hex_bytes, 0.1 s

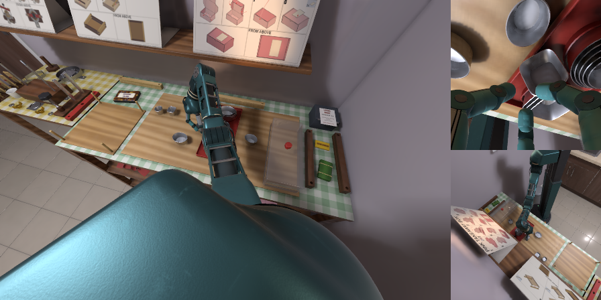R -115 558 459, 13 94 -32, 97 -19 -17, 27, tips 0 -22 153, 19 11 152, -19 11 152. Base. Head 49 59. Camera 651, 0 85 52, 100 0 0

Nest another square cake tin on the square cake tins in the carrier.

80B7EA8187AB7CF7D0D03800800800800800800800800800800800800800800
